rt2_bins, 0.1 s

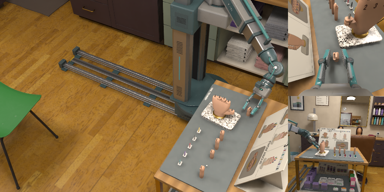R 440 -488 832, -19 -76 -62, -97 24 1, 34. Base. Camera 652 -1618 2165, -40 53 -75, 84 53 -7

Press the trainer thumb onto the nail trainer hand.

0 128 128 129 128 128 128 166 128 128 128
